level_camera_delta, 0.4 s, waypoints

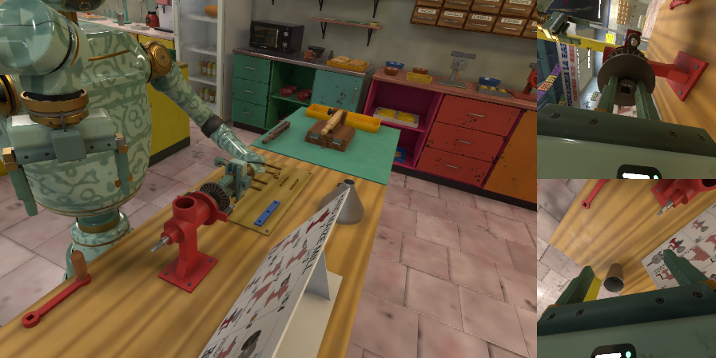R -251 282 380, 0 100 0, 82 0 57, 110. L -88 472 684, -42 0 -91, 2 100 -1, 29. Base. Camera 622, 5 51 86, 99 -10 0

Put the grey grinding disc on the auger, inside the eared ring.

R500500500 L495498490500500500490 B500500500
